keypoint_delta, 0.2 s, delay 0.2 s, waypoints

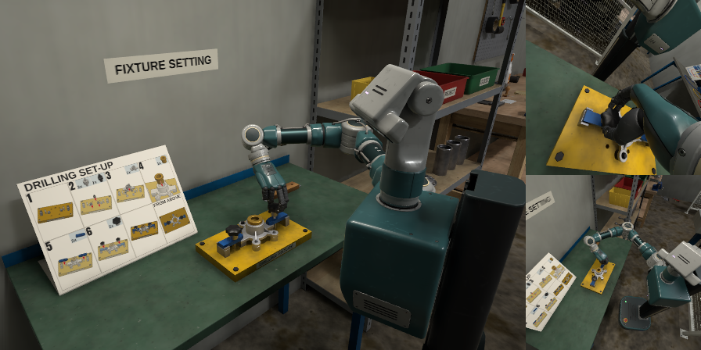R 39 570 1019, 1 100 0, 54 -1 -84, 36, tips 15 21 124, 23 71 125, 6 72 125, -10 43 56, -22 42 51. Base. Camera 678, 0 42 91, 100 0 0

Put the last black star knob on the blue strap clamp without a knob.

R500508500507499487491499511t502519495i499491498m500491497r500499500l501499501
